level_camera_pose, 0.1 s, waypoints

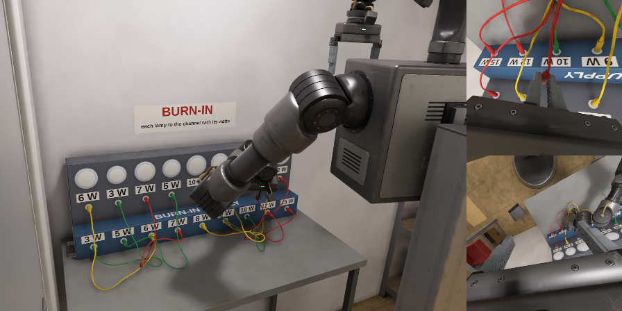R 330 78 1016, 0 100 0, -97 0 -23, 110. L 117 564 1224, -5 82 57, -100 0 -9, 12. Base. Camera 712, 2 32 95, 100 -5 0
R583520504500600500403500477110 L529641556495582557400500491012 B500500500

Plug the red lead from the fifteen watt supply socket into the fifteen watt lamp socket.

R583519504 L521638570476582552409500458000
